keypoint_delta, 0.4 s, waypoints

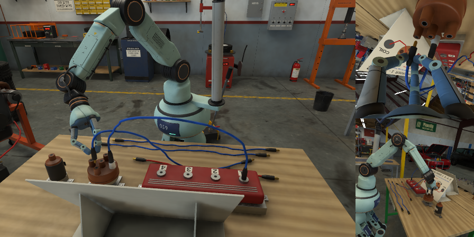R -263 383 566, 45 64 -62, 85 -7 53, 7, tips 0 -23 146, 7 1 147, -4 2 147. Base. Camera 555, 0 44 90, 100 1 0

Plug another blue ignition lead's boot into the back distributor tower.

R502502498491501495506500505t500513495i478490485m520488485 B500500500
